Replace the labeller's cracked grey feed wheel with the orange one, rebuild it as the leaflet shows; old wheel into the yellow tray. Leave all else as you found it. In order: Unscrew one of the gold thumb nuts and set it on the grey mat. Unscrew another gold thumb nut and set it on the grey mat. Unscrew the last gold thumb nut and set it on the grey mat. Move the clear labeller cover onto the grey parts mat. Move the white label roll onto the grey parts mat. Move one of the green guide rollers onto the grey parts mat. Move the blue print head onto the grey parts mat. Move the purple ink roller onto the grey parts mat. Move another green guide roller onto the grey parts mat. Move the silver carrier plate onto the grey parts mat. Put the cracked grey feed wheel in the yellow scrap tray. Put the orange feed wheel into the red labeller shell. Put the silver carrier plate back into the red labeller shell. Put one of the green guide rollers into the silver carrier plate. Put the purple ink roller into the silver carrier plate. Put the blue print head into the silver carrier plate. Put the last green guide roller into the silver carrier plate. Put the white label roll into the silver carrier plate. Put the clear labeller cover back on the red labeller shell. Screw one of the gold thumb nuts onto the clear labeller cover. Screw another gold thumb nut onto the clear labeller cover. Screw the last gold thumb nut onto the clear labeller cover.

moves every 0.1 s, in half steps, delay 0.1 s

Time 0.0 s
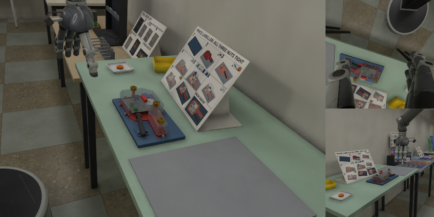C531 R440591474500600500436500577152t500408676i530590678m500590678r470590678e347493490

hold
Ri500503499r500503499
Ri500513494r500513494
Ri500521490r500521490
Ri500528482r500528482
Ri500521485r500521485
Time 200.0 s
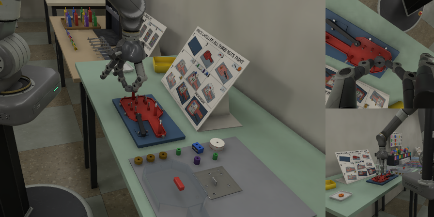C531 R480619494501600500423500563028t500473676i530614666m500524678r470608669e406491462

Ri500501499m500496499r500499500
Ri500499501r500501499
Ri500497502r500503498 B501500501
Ri500498501 B509500511
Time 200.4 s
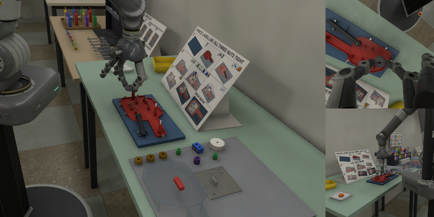C531 R480619494500600500423500563028t500473676i530614666m500524678r470608669e407491462

Ri500502499r500502499 B523501528
R504502502i500500499 B537501544
Ri500498501 B544502552
R501500502498500501500i500498501 B543502552
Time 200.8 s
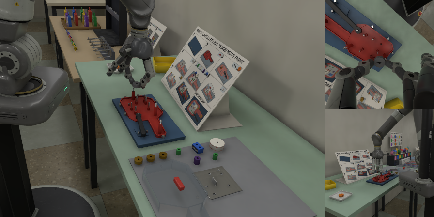C531 R490619506500600501415500553028t500473676i530612667m500524678r470610668e421491466

Ri500498501 B534501542
B521501525
hold
R498498497
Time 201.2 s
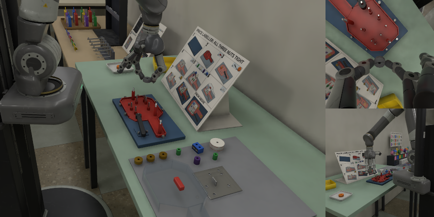C531 R495619515500600500411500546028t500473676i530610668m500524678r470610668e431491469

R498500497502500499500
hold
hold
R500498500
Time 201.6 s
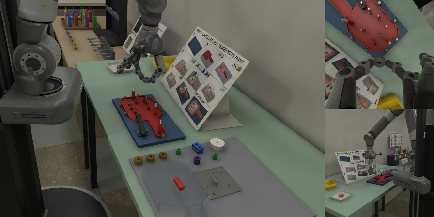C531 R495619515500600500411500546028t500473676i530610668m500524678r470610668e430491469

hold
hold
R501500523
R500500550500502500500
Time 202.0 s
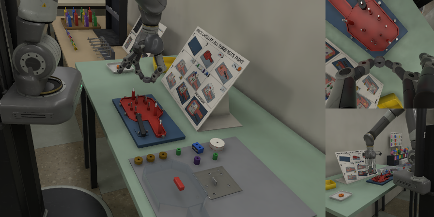C531 R495618517500600500411500546028t500473676i530610668m500524678r470610668e431491469

R498500585
R499500611500504500500
R500500624500506500500m500494498
R501500629502508499500t500504499i500498502r500498502
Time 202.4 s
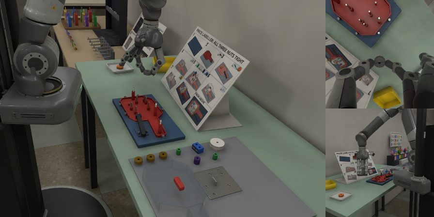C531 R495619540500600500413500549028t500473676i530610668m500524678r470610668e442495477

R505500628502508499500i500496503m500493498r500496503
R509500628502508499500t500505499i500493504m500492498r500493504
R521502627502510499500i500493504m500491498
R533500624502510499500t500506499i500493504r500494503
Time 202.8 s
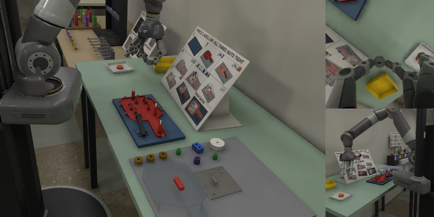C531 R498619568500600500417500556027t500473676i530604672m500523678r470604672e455504492

R545500619502508499500t500506498i500493504r500493504
R551500615502506499500i500494503r500493504
R555500605502506499500
R551500596i500497501r500496501
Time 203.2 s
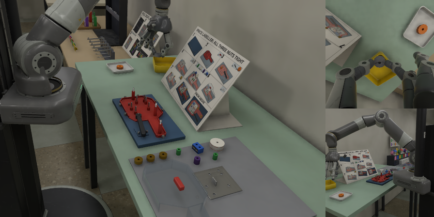C531 R509619594500600499420500560027t500473676i530597675m500523678r470597676e465521511

R545508580503502498500
R536520565503502498500
R525532541
R515542519
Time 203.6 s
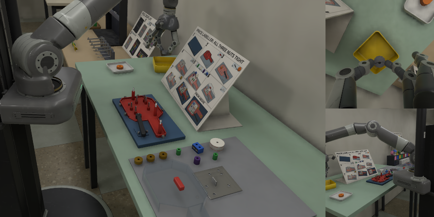C531 R516623609500600500421500562027t500473676i530595676m500524678r470594676e469537524

R505532504502500499500
Rt500505499i500499500m500492498
Rt500504499i500501500m500493498r500502500
Rt500502499i500505498m500496498r500506498
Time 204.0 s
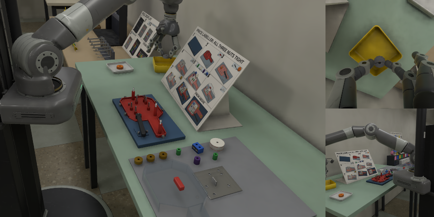C531 R517627609500600500421500562027t500473676i530595676m500524678r470595676e470539524

Ri500510495r500509496
R499500491t500503499i500510495r500510495
R497500478i500509495m500496499r500509495
R497498478i500506496
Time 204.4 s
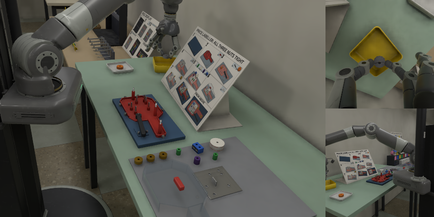C531 R517627607500600500421500562028t500473676i530605671m500524678r470606671e470537522

Ri500504497r500504497
hold
hold
R502512499500502500500
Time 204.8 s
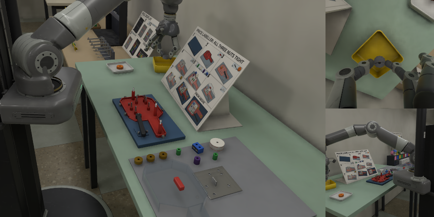C531 R516627606500600500421500562028t500473676i530609668m500524678r470609668e470535521

R502528499
R502544499
R500550500
R499542498
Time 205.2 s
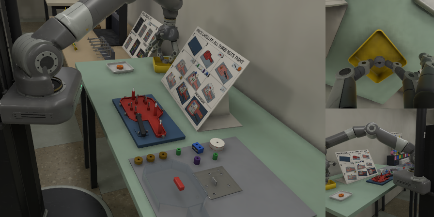C531 R517636606500600500422500562028t500473676i530609668m500524678r470610668e471539522

R500530500
R500514500
hold
hold
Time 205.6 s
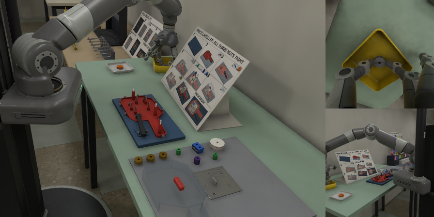C531 R517640606500600500422500562028t500473676i530609668m500524678r470610668e472540523

hold
Rt500502499i500501500m500497499
Rt500501500m500499500
Rt500499500i500499500m500501500
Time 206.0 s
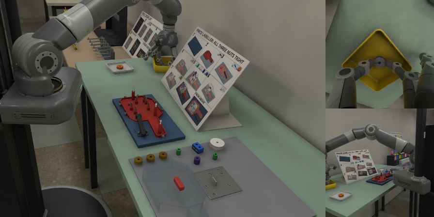C531 R517640606500600500422500562029t500473676i530611668m500524678r470610668e472540523

Rt500498500i500499500m500502500
Rt500496500m500503500
Rt500495500m500504500
Ri500504498m500505500r500504498
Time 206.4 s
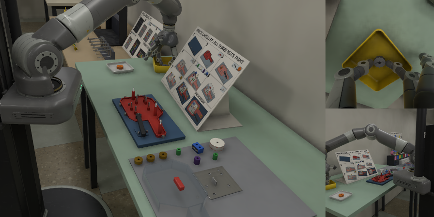C531 R517640606500600500422500562035t500469676i530609668m500527678r470610668e472540523

Ri500509494r500509494
Ri500510493r500511492
Ri500510492r500510492
R500496500i500507494r500507494
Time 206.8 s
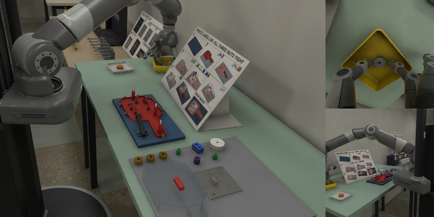C531 R517640606500600500422500562041t500467676i530619661m500531678r470620661e472540523

R500476500i500505496
R500452500r500502498
R499442498i500502499
R499448498r500501499
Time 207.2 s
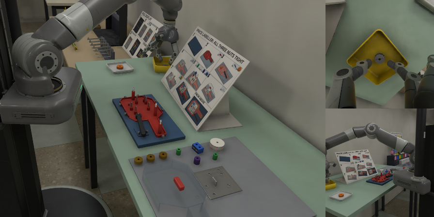C531 R517631606501600501422500562041t500467676i530624657m500531678r470624658e470537522

R500470500
hold
R500500500
hold
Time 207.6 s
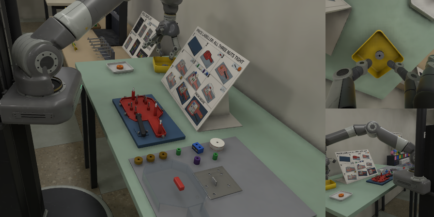C531 R517628606500600500422500562041t500467676i530625657m500531678r470624657e470535521

R500496500m500499500
R499480498t500501500
R493462497
R472458494500498500500
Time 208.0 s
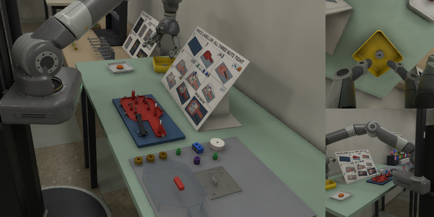C531 R516623606500600500422500562040t500467676i530625657m500530678r470624657e469534521

R450466490500494500500
R425482484500488500500
R406494478498482501500
R391498476498478501500
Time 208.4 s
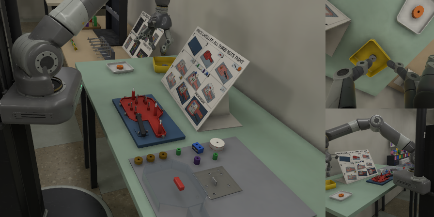C531 R500619602500600500416500555039t500468676i530625657m500530678r470624657e462522515

R384498476498476501500
R380498474498476501500
R385500475500478500500
R402504478499482503500
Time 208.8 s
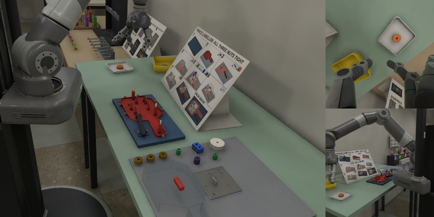C531 R474619597501600500408501539039t500468676i530625657m500530678r470624657e452511508

R420510483499488503500
R447532489498494501500
R470552494
R489556498
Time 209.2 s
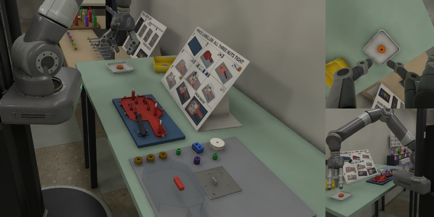C531 R461626594501600500406501533039t500468676i530625657m500530678r470624657e449509509

R497548499501500502500
R499526498
hold
hold
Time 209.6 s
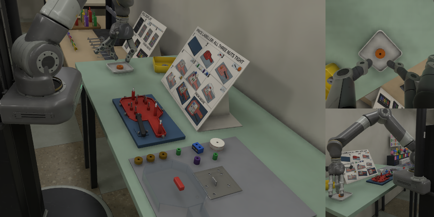C531 R461632594500600500406500534039t500468676i530625657m500530678r470624657e451511511

R500500500
R499500498
R494500487
R490500478
R493498483
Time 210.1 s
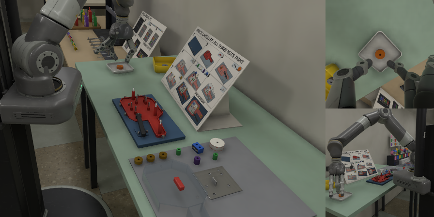C531 R460632592500600500406500533039t500468676i530625657m500530678r470624657e450510509

hold
hold
hold
R499518498
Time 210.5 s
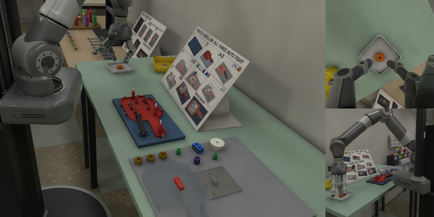C531 R459632591500600500406500533039t500468676i530625657m500530678r470624657e450509508

R499536498
R500540500
R499530498
R499514498
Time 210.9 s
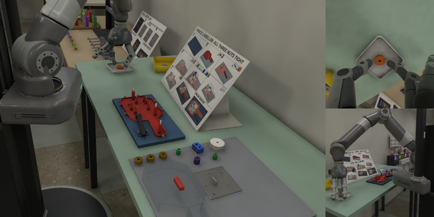C531 R459639591500600500406500533039t500468676i530625657m500530678r470624657e452512511

hold
hold
R502500499t500504500m500496500
Rm500495500
Rt500505500
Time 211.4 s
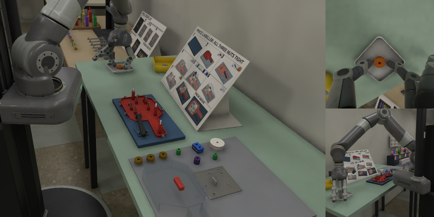C531 R459640591500600500406500533036t500469676i530625657m500529678r470624657e452512511

Rt500504500m500495500
Rt500504500m500495500
Rt500501500m500499500
Rt500503499i500498501m500495498r500498502
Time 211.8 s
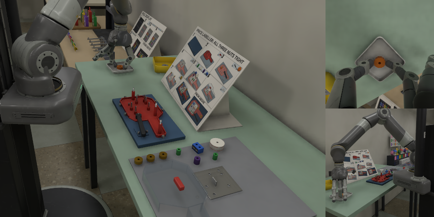C531 R459640591500600500406500533029t500472676i530625657m500525679r470624657e452512511

R500502500t500505498i500494505m500491497r500493506
R500498500i500493506
R500478500t500506498i500492506r500492506
R500454500i500492506r500492506
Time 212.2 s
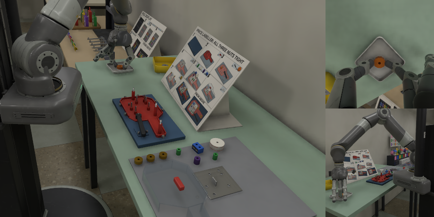C531 R459638591500600500406500533028t500473675i530618663m500524678r470618663e452512510

R499432498i500492506r500492506
R500420500i500492505r500492505
R500428500i500492505r500492505
R500446500i500492505r500492505
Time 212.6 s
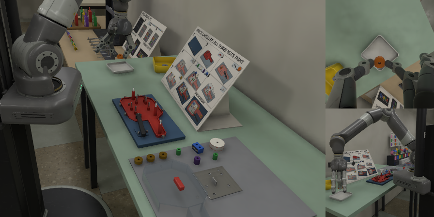C531 R459622591500600501406500533028t500473675i530608670m500524678r470608669e448506504

R500472500i500492505r500492505
R500492500i500492505r500492505
Ri500494503r500493504
hold
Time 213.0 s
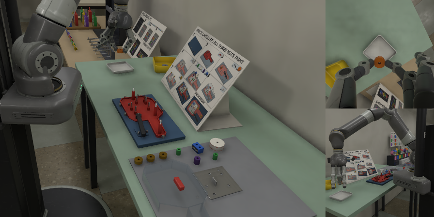C531 R459619591500600500406500533028t500473675i530599675m500524678r470599675e447505503

B499500499
Ri500498501r500499500 B491500489
B476501472
R499498496 B463501461
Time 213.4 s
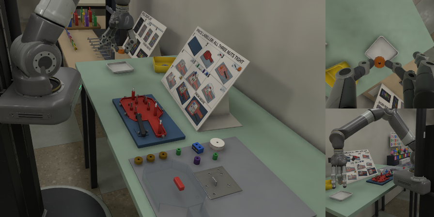C531 R463619587500600500408500539028t500473675i530597676m500524678r470596676e444505500

Ri500498500r500498501 B456501458
B457501457
B465500464
B479499480
